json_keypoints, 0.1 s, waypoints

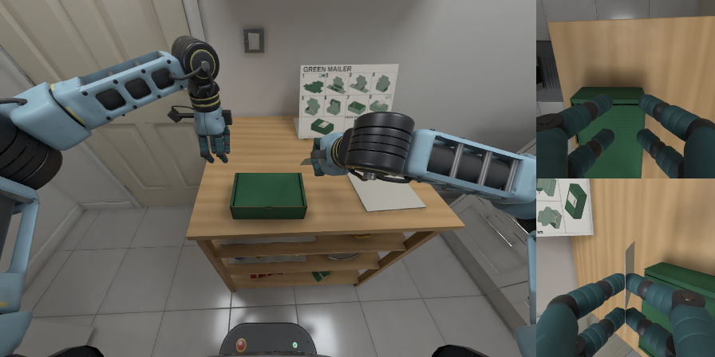R 480 -136 202, 71 3 -70, -70 -3 -71, 0, tips 19 -6 130, 19 6 130, -19 5 130, -19 -6 131. L 520 132 183, 0 0 -100, 100 0 0, 22, tips 19 19 131, 19 -19 131, -19 -19 131, -19 19 131. Base. Head 0 47. Camera 134 -1 500, 68 0 -73, 0 -100 0
{"right": {"points": [395.0, -139.0, 286.1, 487.2, -135.3, 208.7, 473.1, -136.0, 194.5], "thumb": [18.6, -6.0, 129.9], "index": [18.6, 5.6, 130.0], "middle": [-18.6, 5.3, 129.9], "ring": [-18.6, -6.1, 130.5]}, "left": {"points": [519.1, 132.0, 302.9, 540.5, 132.3, 183.0, 498.7, 132.3, 182.8], "thumb": [18.6, 18.8, 131.1], "index": [18.6, -19.2, 131.2], "middle": [-18.6, -18.5, 131.2], "ring": [-18.6, 18.9, 131.2]}, "base": [0.0, 0.0, 0.000], "head": [-0.002, 0.821]}

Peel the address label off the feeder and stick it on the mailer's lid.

{"right": {"points": [385.6, -75.7, 279.8, 480.5, -76.1, 205.6, 466.9, -76.2, 190.9], "thumb": [18.6, 2.9, 125.7], "index": [18.6, -6.5, 124.0], "middle": [-18.6, -6.8, 123.9], "ring": [-18.6, 8.4, 122.9]}, "left": {"points": [519.6, 131.4, 302.4, 540.2, 131.8, 182.4, 498.6, 131.8, 182.5], "thumb": [18.6, 18.5, 130.3], "index": [18.6, -20.2, 130.5], "middle": [-18.6, -19.1, 130.4], "ring": [-18.6, 19.5, 130.4]}, "base": [0.0, -0.3, 0.000], "head": [0.001, 0.820]}
